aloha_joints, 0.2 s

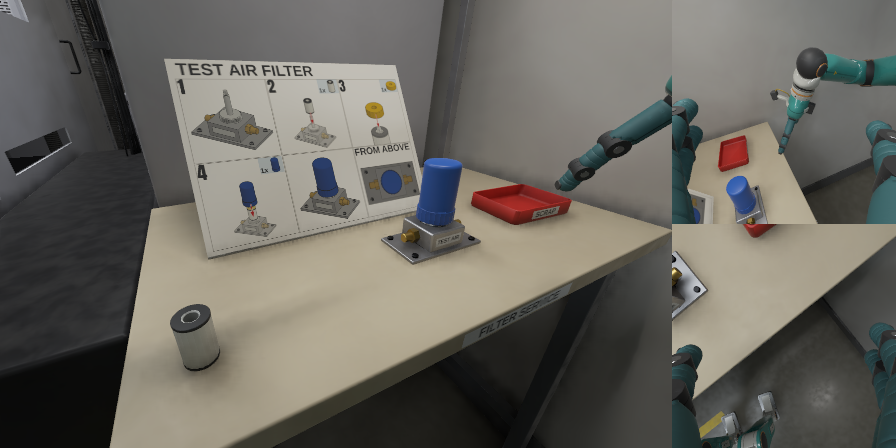R joints 30 67 -4 122 -121 102 -35, 442 -393 138, 35 -13 -93, -32 -95 1, 126, tips 0 -75 146, 12 74 147, -12 74 147. L joints 62 8 -1 107 82 -83 57, 430 -85 391, -2 -99 -14, -98 5 -20, 126, tips 0 75 145, 12 -74 147, -12 -74 147. Torso joints 472. Base. Head -9 26. Camera 198 -15 234, 89 -14 -44, -16 -99 0
[1.086, 0.143, -0.016, 1.871, 1.436, -1.446, 0.990, 1.00, 0.000, 0.075, 0.145, 0.012, -0.074, 0.147, -0.012, -0.074, 0.147, 0.525, 1.177, -0.061, 2.123, -2.110, 1.785, -0.618, 1.00, 0.000, -0.075, 0.146, 0.012, 0.074, 0.147, -0.012, 0.074, 0.147, 0.472, 0.000, 0.000, 0.000, -0.159, 0.455]

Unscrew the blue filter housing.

[1.085, 0.144, -0.014, 1.873, 1.437, -1.447, 0.991, 1.00, 0.000, 0.075, 0.145, 0.012, -0.074, 0.147, -0.012, -0.074, 0.147, 0.525, 1.177, -0.061, 2.126, -2.110, 1.786, -0.616, 1.00, 0.000, -0.075, 0.146, 0.012, 0.074, 0.147, -0.012, 0.074, 0.147, 0.472, 0.019, -0.032, 0.018, -0.159, 0.455]
